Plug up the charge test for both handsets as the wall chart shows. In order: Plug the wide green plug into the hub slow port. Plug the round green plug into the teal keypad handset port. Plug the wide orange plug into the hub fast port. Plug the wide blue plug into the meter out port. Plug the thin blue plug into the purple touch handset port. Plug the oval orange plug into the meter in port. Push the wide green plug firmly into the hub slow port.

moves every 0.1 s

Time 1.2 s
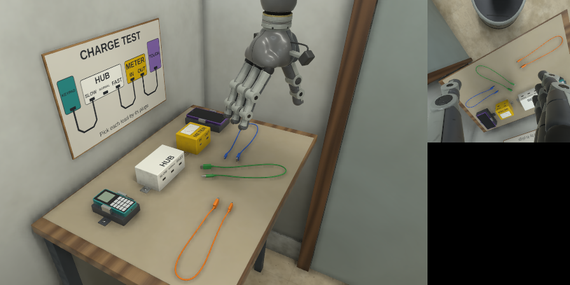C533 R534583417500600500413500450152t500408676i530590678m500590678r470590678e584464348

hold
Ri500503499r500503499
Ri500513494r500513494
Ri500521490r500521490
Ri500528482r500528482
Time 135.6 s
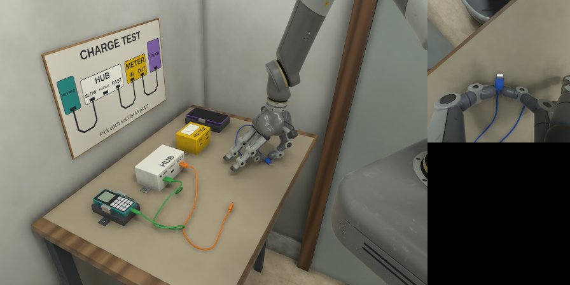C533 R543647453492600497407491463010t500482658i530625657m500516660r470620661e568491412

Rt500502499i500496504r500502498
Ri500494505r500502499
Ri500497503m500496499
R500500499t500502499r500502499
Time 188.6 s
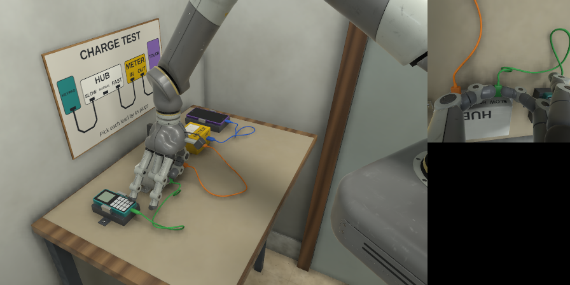C533 R471640419494599489451488413008t500482659i530607670m500514661r470611667e527496389

R498500501500500500500
R498500501499500501500t500514492i500497501m500479486r500493504
R497500502498500501500i500498501m500478486r500493504
R496500502
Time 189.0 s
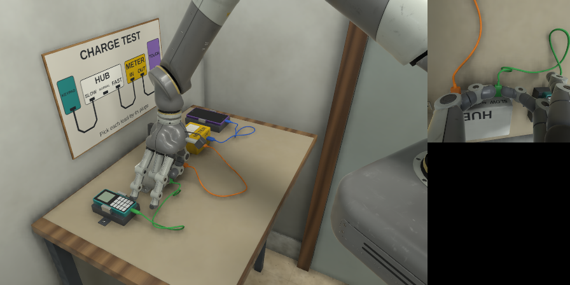C533 R471640419493599487451485414008t500483658i530603672m500514661r470606670e528496391

Rt500515491i500498501m500476484r500495503
hold
Rt500516490i500496502m500475483r500496502
hold
Ri500497502m500474482r500496502
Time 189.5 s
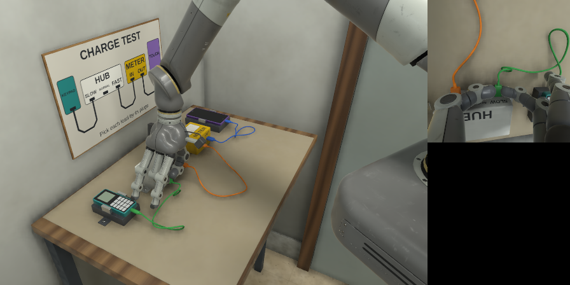C533 R471640419493599487451485414008t500483659i530599674m500514661r470602673e528496391

hold
R496500502t500517489i500497501m500473481r500495503
hold
Rt500518489i500498501m500472480r500494503
hold
Ri500498501
R497501501
R499501500
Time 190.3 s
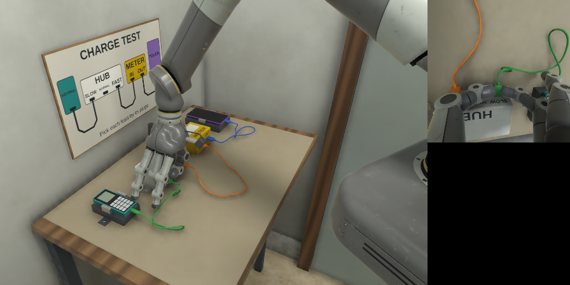C533 R471640419492599487452485414008t500483659i530595676m500514661r470601673e529496392

R500501500t500509495i500501500m500485491r500497501
Rt500500499m500499500r500501500
Rt500498500m500501500r500501500
Rt500497500m500503500r500500501
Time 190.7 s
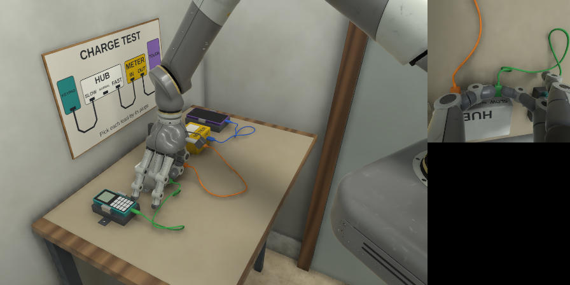C533 R471640420493599487452485414009t500482658i530596676m500514661r470602673e529496391

Rt500496500m500504500r500499500
R500500499t500498500r500500499
Rr500499500
hold
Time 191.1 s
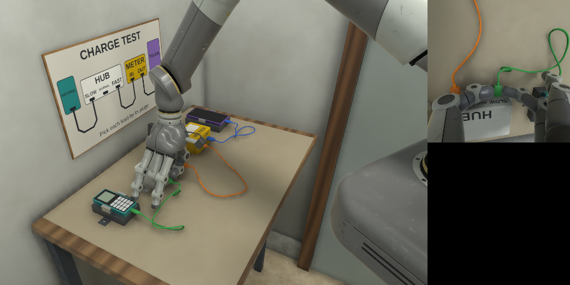C533 R471640419493599487452485414015t500479658i530596676m500517661r470601673e529496391

R502500499
R505500497
R508495496t500497500i500512493m500503499r500508495
R511487494t500498500i500520488r500516490
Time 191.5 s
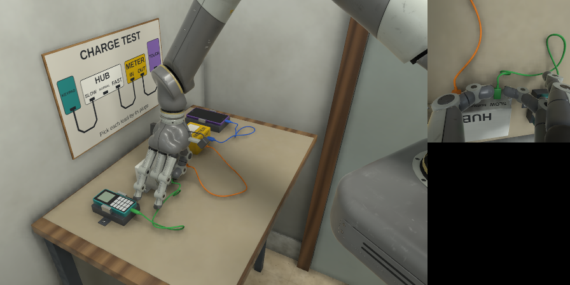C533 R473639418493599487452485414015t500479658i530598675m500518661r470602673e530494391

R516476492502500499500i500520487r500520487
R522465488504500498500i500516489r500515489
R526456485505500497500i500511491r500509493
R528452484506500495500i500508494
